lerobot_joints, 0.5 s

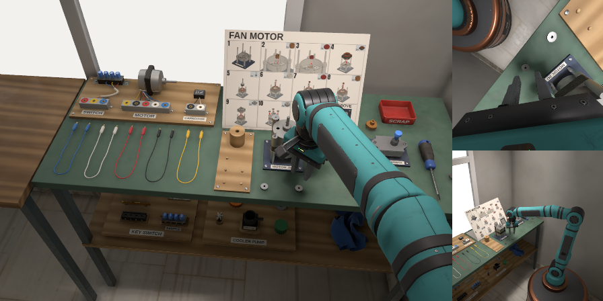R joints -38 -10 116 0 74 51, 438 298 78, 0 1 -100, 22 98 0, 30. Camera -212 151 882, 58 33 -75, 49 -87 -1
{"j1.pos": -38.2, "j2.pos": -10.2, "j3.pos": 116.4, "j4.pos": 0.3, "j5.pos": 73.5, "j6.pos": 50.7, "grip.pos": 27}

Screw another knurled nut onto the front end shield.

{"j1.pos": -38.0, "j2.pos": -10.1, "j3.pos": 119.1, "j4.pos": 0.3, "j5.pos": 70.9, "j6.pos": 46.0, "grip.pos": 27}
